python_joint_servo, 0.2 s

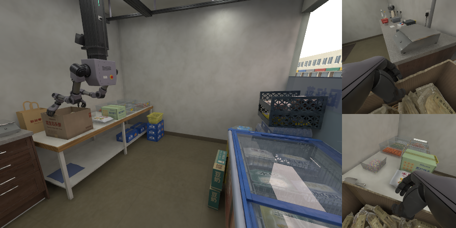R joints 28 -8 72 141 81 -79, 634 -183 209, 41 12 -90, 0 -99 -13, 30, tips 15 26 124, 23 70 126, 5 72 126, -14 78 121, -34 77 110. L joints 27 -8 71 140 80 -78, 626 186 192, 40 -10 -91, 0 -99 11, 24, tips 14 -30 124, 22 -69 125, 5 -69 126, -13 -70 121, -32 -67 110. Torso joints 710. Base. Camera -1210 1207 651, 31 -91 -27, -94 -33 1
right.servo_j([0.492, -0.146, 1.265, 2.459, 1.418, -1.372])
right.gripper.move(0.030)
right.move_thumb(0.015, 0.026, 0.124)
right.move_index(0.023, 0.070, 0.126)
right.move_middle(0.005, 0.072, 0.126)
right.move_ring(-0.014, 0.078, 0.121)
right.move_little(-0.034, 0.077, 0.110)
left.servo_j([0.473, -0.145, 1.243, 2.439, 1.392, -1.355])
left.gripper.move(0.024)
left.move_thumb(0.014, -0.030, 0.124)
left.move_index(0.022, -0.069, 0.125)
left.move_middle(0.005, -0.069, 0.126)
left.move_ring(-0.013, -0.070, 0.121)
left.move_little(-0.032, -0.067, 0.110)
torso.move(0.710)
base.move(0.000, 0.000, 0.000)

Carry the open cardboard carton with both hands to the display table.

right.servo_j([0.481, -0.151, 1.384, 2.461, 1.503, -1.441])
right.gripper.move(0.050)
right.move_thumb(0.015, 0.014, 0.124)
right.move_index(0.024, 0.080, 0.126)
right.move_middle(0.005, 0.082, 0.125)
right.move_ring(-0.015, 0.089, 0.121)
right.move_little(-0.036, 0.087, 0.109)
left.servo_j([0.456, -0.150, 1.373, 2.444, 1.479, -1.429])
left.gripper.move(0.043)
left.move_thumb(0.015, -0.017, 0.125)
left.move_index(0.023, -0.077, 0.125)
left.move_middle(0.005, -0.077, 0.126)
left.move_ring(-0.014, -0.079, 0.122)
left.move_little(-0.034, -0.077, 0.110)
